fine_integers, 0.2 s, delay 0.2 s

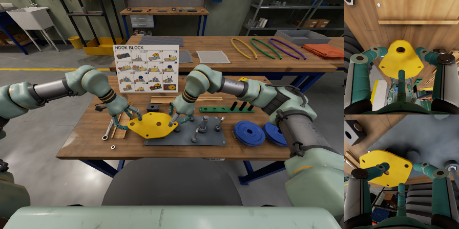R 441 -11 918, 0 34 -94, -87 -47 -18, 60, tips 0 -38 147, 32 19 147, -33 19 147. L 442 200 911, 0 -31 -95, 87 47 -16, 69, tips 0 43 146, 37 -21 146, -37 -21 146. Base. Head 0 50. Camera 103 1 1360, 64 0 -77, 0 -100 0
44104,-1135,91763,-24480,14128,2440,5980,0,-3832,14657,3248,1873,14669,-3283,1893,14670,44202,19993,91065,14839,25612,-4083,6942,0,4270,14640,3700,-2135,14629,-3699,-2133,14630,0,0,0,17,8710

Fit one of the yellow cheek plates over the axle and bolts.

43981,-1175,90567,-24554,14030,2464,6059,0,-3855,14681,3287,1882,14676,-3321,1902,14677,44045,19914,89854,14733,25653,-3910,6964,0,4299,14712,3726,-2156,14634,-3726,-2155,14634,2,-5,0,9,8710
